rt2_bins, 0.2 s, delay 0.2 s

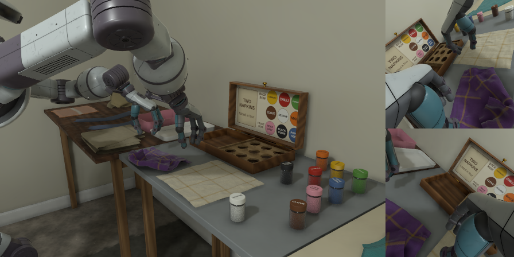R 692 -270 107, -1 0 -100, 97 24 0, 38, tips 21 29 153, 30 87 155, 6 87 154. L 639 -43 111, 0 -2 -100, -74 68 -1, 38, tips 22 -29 153, 30 -87 154, 6 -87 154. Base. Camera 23 -1224 497, 56 78 -28, 81 -59 -4

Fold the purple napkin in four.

0 128 134 128 128 128 122 174 128 128 128 128 128 128 128 128 128 136 134 128 127 129 154 174 128 128 128 128 128 128 128 128 128 128 128 128
